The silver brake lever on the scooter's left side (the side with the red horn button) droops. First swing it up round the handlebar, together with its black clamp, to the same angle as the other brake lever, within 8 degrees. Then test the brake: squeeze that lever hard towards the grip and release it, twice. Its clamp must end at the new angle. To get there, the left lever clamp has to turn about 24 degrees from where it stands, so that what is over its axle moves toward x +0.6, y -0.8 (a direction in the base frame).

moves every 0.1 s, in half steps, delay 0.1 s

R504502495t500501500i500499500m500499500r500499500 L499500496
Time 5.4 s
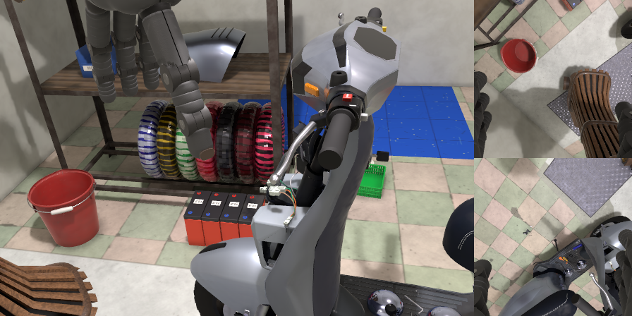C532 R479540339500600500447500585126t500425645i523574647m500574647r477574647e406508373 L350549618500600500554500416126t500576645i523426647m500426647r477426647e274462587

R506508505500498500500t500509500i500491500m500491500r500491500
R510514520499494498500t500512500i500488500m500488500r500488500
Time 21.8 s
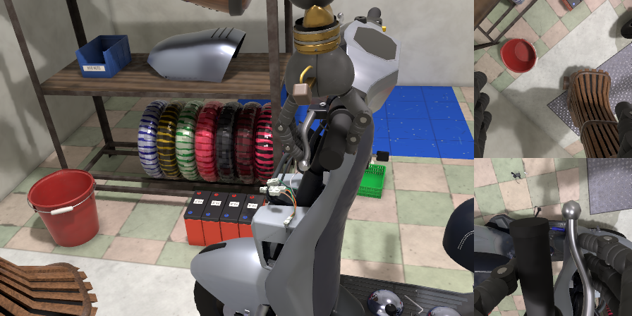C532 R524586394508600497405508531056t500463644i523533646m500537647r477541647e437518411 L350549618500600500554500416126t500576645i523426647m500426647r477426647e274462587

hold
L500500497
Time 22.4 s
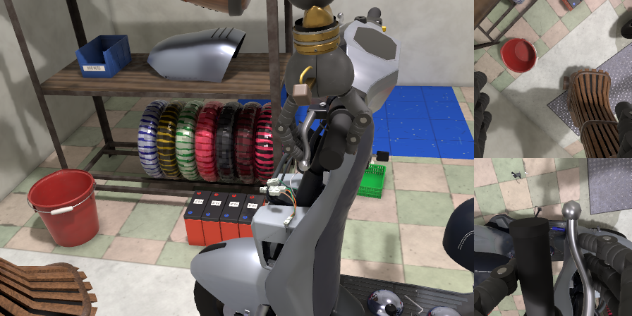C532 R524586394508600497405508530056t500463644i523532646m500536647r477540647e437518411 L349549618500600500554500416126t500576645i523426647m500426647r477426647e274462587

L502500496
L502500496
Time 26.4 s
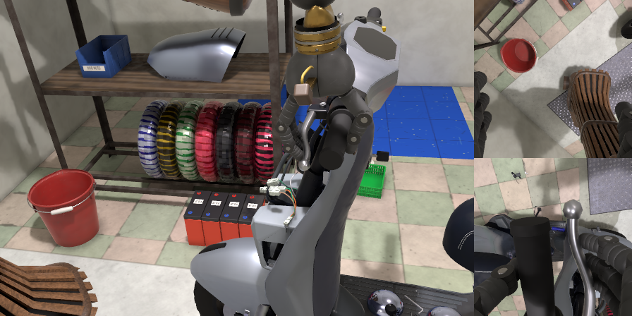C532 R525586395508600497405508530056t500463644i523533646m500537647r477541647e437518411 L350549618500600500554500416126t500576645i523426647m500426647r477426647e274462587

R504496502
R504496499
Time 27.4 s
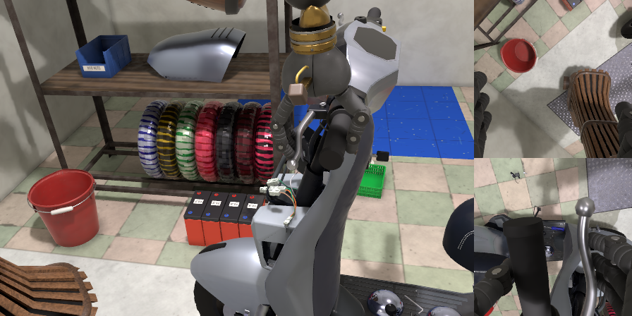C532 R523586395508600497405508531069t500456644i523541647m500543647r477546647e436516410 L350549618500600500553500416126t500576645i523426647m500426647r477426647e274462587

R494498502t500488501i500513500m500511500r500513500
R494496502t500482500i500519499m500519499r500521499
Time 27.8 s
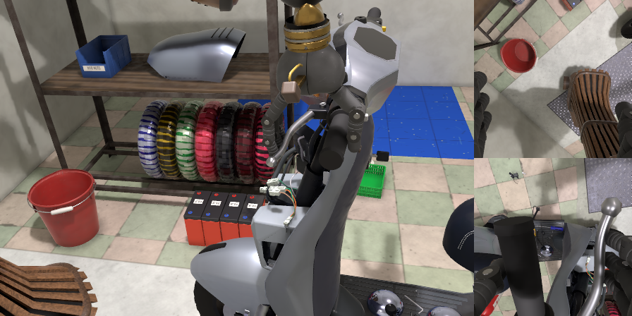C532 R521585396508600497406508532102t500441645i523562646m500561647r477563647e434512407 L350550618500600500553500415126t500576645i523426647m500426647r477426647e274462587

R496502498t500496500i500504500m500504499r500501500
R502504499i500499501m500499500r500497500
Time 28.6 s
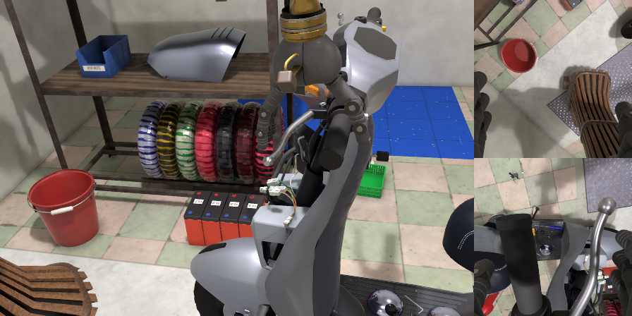C532 R520581396507600497406508532126t500427645i523571647m500570647r477571647e432510406 L350549618500600500554500416126t500576645i523426647m500426647r477426647e274462587

R486436505t500498500
R478434507
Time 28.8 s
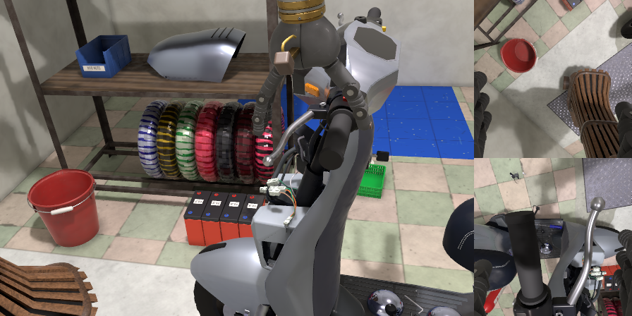C532 R519575397508600497406508532126t500425645i523574647m500574646r477574647e431507405 L350549618500600500554500416126t500576645i523426647m500426647r477426647e274462587

R469438508
R463448507
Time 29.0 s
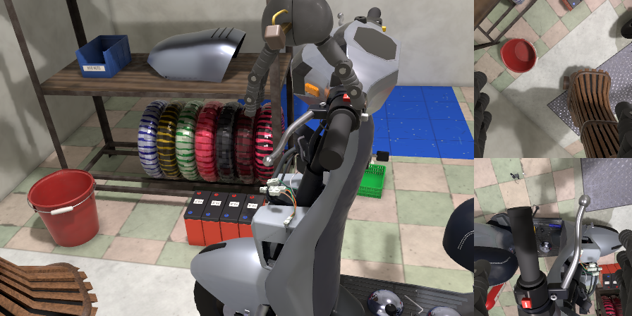C532 R516567398508600497406508532126t500424645i523574647m500574647r477574646e428503403 L350549618500600500554500416126t500576645i523426647m500426647r477426647e274462587

R468462507
R474478505
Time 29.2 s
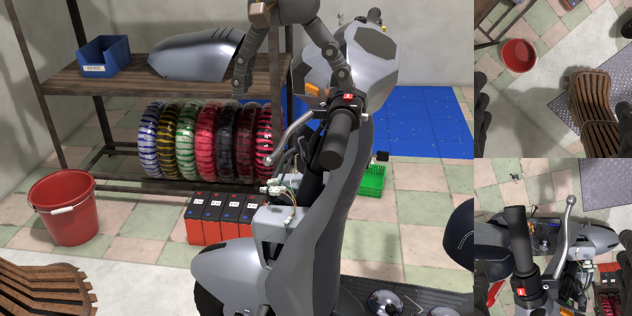C532 R512561399508600497406508532126t500424645i523574647m500574647r477574646e423498399 L350549618500600500554500416126t500576645i523426647m500426647r477426647e274462587

R485492503
R494498499
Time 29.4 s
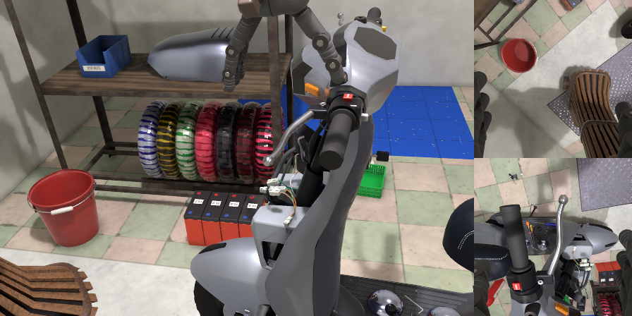C532 R510559400508600497406508532126t500424645i523574647m500574647r477574646e420497396 L350549618500600500554500416126t500576645i523426647m500426647r477426647e274462587

hold
hold
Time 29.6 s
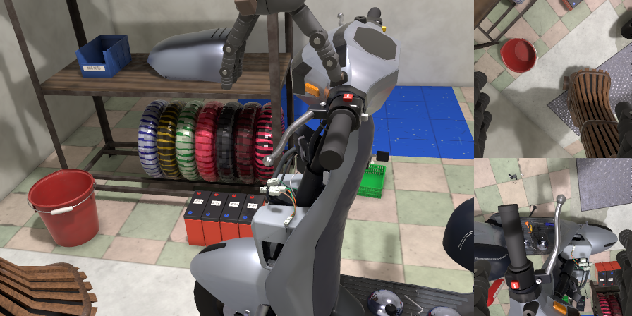C532 R510559400508600497406508532126t500424645i523574647m500574647r477574646e420496395 L350549618500600500554500416126t500576645i523426647m500426647r477426647e274462586

R501504494 L503502498
hold
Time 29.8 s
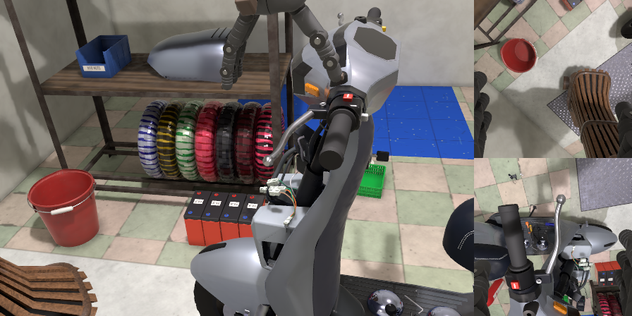C532 R510559400507600497406508532126t500424645i523574647m500574647r477574646e420496395 L350549618500600500554500416126t500576645i523426647m500426647r477426647e274462586

hold
hold
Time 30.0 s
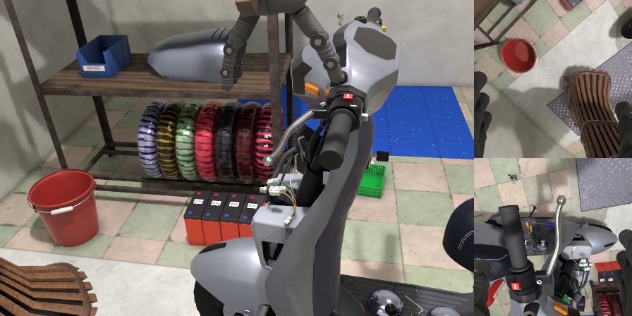C532 R510559400507600497406508532126t500424645i523574647m500574647r477574646e420496395 L350550618500600500553500415126t500576645i523426647m500426647r477426647e275462587

L499498496
hold
R502502499 L499500496
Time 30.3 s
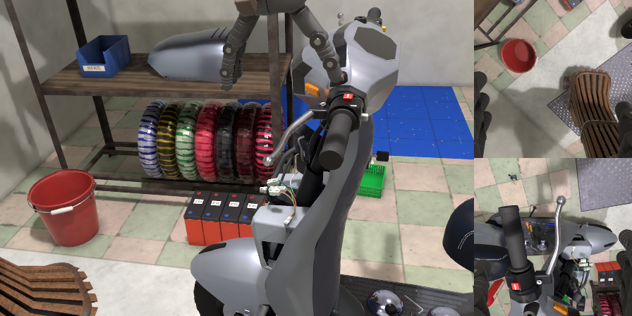C532 R510559400507600497406508532126t500424645i523574647m500574647r477574646e420496395 L350549618500600500553500415126t500576645i523426647m500426647r477426647e275462587

hold
hold
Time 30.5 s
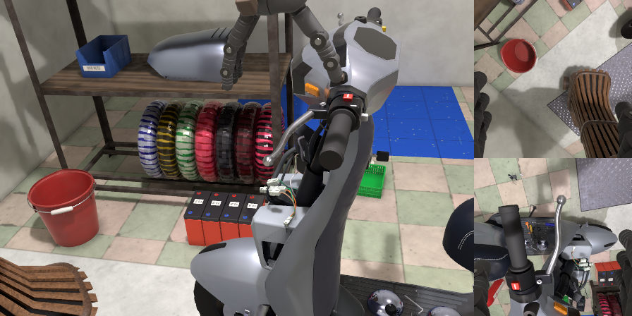C532 R510559400507600497406508532126t500424645i523574647m500574647r477574646e420496395 L350549618500600500553500415126t500576645i523426647m500426647r477426647e275462587

R499502496
R502504499
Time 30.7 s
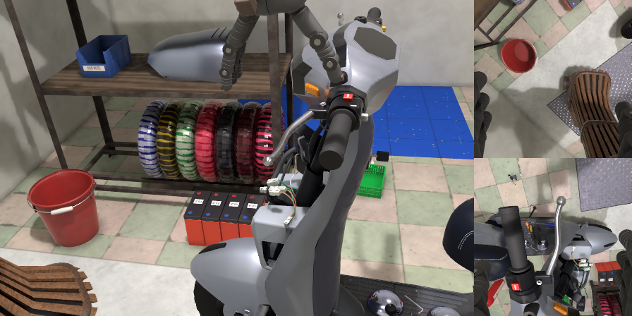C532 R509559400507600497406508532126t500424645i523574647m500574647r477574646e420496395 L350549618500600500553500415126t500576645i523426647m500426647r477426647e275462587

R503504500
hold
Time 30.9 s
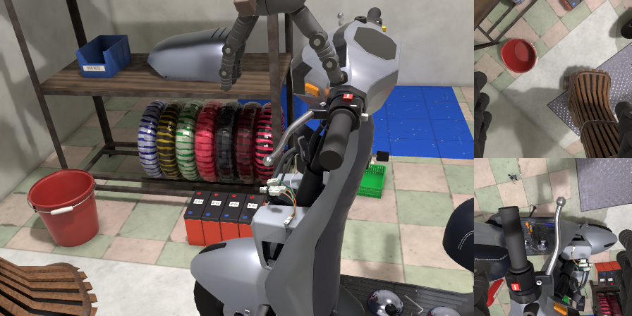C532 R509559400507600497406508532126t500424645i523574647m500574647r477574646e420496395 L350549618500600500553500416126t500576645i523426647m500426647r477426647e274462587

hold
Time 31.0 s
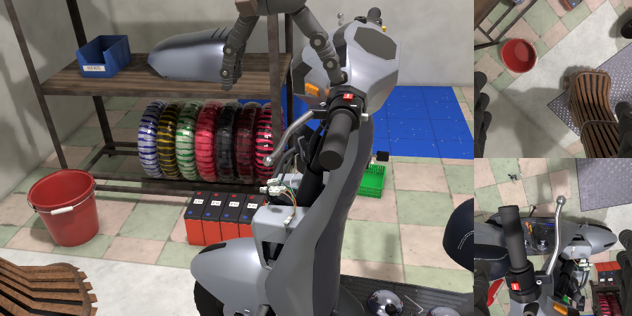C532 R510559400507600497406508532126t500424645i523574647m500574647r477574646e420496396 L350549618500600500554500416126t500576645i523426647m500426647r477426647e274462587

hold
R499502496
R498502494
hold
hold
R500502497
hold
hold
hold
hold
hold
hold
hold
hold
R498502497
R499502496
L503502498
R502504496
hold
hold
L499498496
hold
L499500496
hold
hold
R500502497 L500500497
R503502500 L500500497
hold
hold
R499502496
L499500496
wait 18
R499502496 L502500496
R502504496 L506502498
hold
hold
hold
hold
hold
hold
hold
hold
hold
hold
hold
hold
R500502497 L498500494
R500502500 L498500497
R500502500
R502502499
hold
hold
R498502494
R498502494
hold
hold
hold
hold
hold
hold
hold
hold
hold
hold
hold
hold
hold
hold
hold
hold
L499500496
hold
R499502496 L499500496
R502504496 L505502496
L506502498
hold
hold
hold
hold
R502502499
hold
hold
hold
hold
R499502496 L499498496
R502504499 L500500497
hold
R500502500
hold
L499500496
hold
R501502494 L502500496
hold
hold
hold
hold
hold
hold
hold
hold
L499500496
hold
hold
L503500498
hold
hold
hold
L498500494
hold
R499504498 L498500497
hold
hold
hold
hold
L501500494
hold
R502502499
L499500498
hold
hold
R499502496
done
